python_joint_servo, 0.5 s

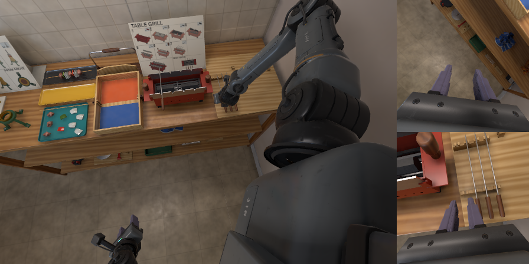R joints 13 86 -76 106 -14 -46 -30, 257 -575 118, 25 -43 -86, -86 -51 1, 23. L joints 62 51 -103 123 -33 -48 -65, 388 125 211, 43 -25 -87, -35 -93 10, 46. Torso joints 785. Base. Head -69 69. Camera 180 -52 932, 13 -34 -93, -93 -36 0
right.servo_j([0.226, 1.494, -1.321, 1.856, -0.238, -0.805, -0.530])
right.gripper.move(0.023)
left.servo_j([1.075, 0.886, -1.804, 2.154, -0.569, -0.835, -1.133])
left.gripper.move(0.046)
torso.move(0.785)
base.move(0.000, 0.000, 0.000)
head.move(-1.200, 1.200)

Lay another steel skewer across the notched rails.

right.servo_j([0.155, 1.524, -1.380, 1.830, -0.066, -0.755, -0.590])
left.servo_j([1.074, 0.886, -1.805, 2.154, -0.569, -0.837, -1.133])
